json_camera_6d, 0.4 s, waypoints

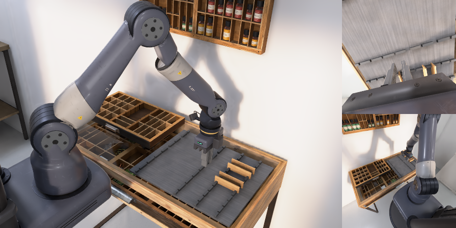R 123 161 1137, -2 86 51, 60 -40 69, 17. Base. Camera 780, 3 -86 -51
{"arm": {"position": [0.123, 0.161, 1.137], "rotation": [-0.797, -0.325, 0.508, 0.603, -0.397, 0.692], "gripper": 0.017}, "base": [0.000, 0.000, 0.000]}

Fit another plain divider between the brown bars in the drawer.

{"arm": {"position": [0.187, 0.205, 1.085], "rotation": [-0.797, -0.321, 0.512, 0.603, -0.396, 0.692], "gripper": 0.017}, "base": [0.000, 0.000, 0.000]}
